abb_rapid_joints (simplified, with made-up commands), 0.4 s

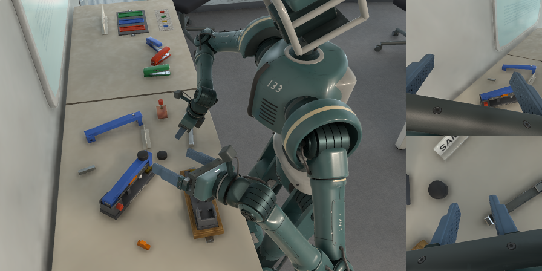R joints 47 56 -84 137 -153 97 110, 336 -232 881, 39 -23 -89, -51 -86 0, 43. L joints 3 44 28 137 -86 58 -37, 402 230 1223, 68 -73 -7, -69 -61 -38, 110. Torso joints 446. Base. Camera 449 821 1860, -13 -71 -69, -98 18 0
T_ROB_R: MoveAbsJ [47.0,56.3,-83.7,137.0,-153.1,96.8,110.4], v10, fine, tool0;
T_ROB_R: g_MoveTo 42.8;
T_ROB_L: MoveAbsJ [3.4,44.0,28.0,137.3,-86.2,58.1,-36.5], v10, fine, tool0;
T_ROB_L: g_MoveTo 110.0;
Set_torso [446.0];
Set_base [0.0,0.0,0.0];

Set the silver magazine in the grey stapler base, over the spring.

T_ROB_R: MoveAbsJ [44.2,59.0,-79.4,135.2,-149.1,100.4,121.9], v100, fine, tool0;
Set_base [-0.1,-0.1,0.0];
